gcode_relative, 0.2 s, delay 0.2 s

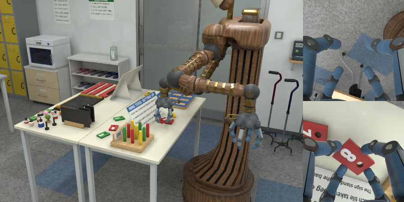R 389 324 839, 0 0 -100, 44 90 0, 77, tips 0 -47 179, 36 0 179, 0 49 178, -35 0 178. L -225 738 996, 0 0 -100, 97 -23 0, 80, tips 0 49 179, 49 0 179, 0 -50 179, -50 0 179. Base. Camera -314 2165 1755, 37 -85 -37, -92 -40 1

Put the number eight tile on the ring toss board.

T1 G91 G1 X9.0 Y-5.3 Z9.8 A0.1 B0.0 C-0.9 S62.1
T2 G91 G1 X0.0 Y0.0 Z0.0 A0.0 B0.0 C0.0 S79.5
